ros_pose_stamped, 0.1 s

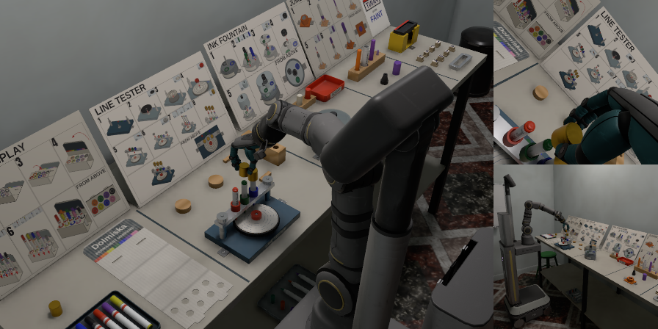R 459 -159 1029, 0 0 -100, 100 2 0, 20, tips 13 22 104, 21 55 105, 6 55 105. Base. Camera -263 685 1920, 51 -60 -62, -77 -64 -1
pose: {position: {x: 0.4592, y: -0.1593, z: 1.0291}, orientation: {x: 0.701, y: 0.713, z: 0.001, w: 0.001}}
gripper: {position: 0.0202}
thumb: {thumb_x: 0.0130, thumb_y: 0.0222, thumb_z: 0.1043}
index: {index_x: 0.0206, index_y: 0.0552, index_z: 0.1054}
middle: {middle_x: 0.0058, middle_y: 0.0548, middle_z: 0.1054}
base: {forward: 0.0000, left: 0.0000, turn_left: 0.000}

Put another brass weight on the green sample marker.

pose: {position: {x: 0.4589, y: -0.1590, z: 1.0109}, orientation: {x: 0.704, y: 0.710, z: 0.001, w: 0.002}}
gripper: {position: 0.0057}
thumb: {thumb_x: 0.0130, thumb_y: 0.0298, thumb_z: 0.1029}
index: {index_x: 0.0200, index_y: 0.0513, index_z: 0.1044}
middle: {middle_x: 0.0056, middle_y: 0.0509, middle_z: 0.1042}
base: {forward: 0.0000, left: 0.0001, turn_left: 0.000}
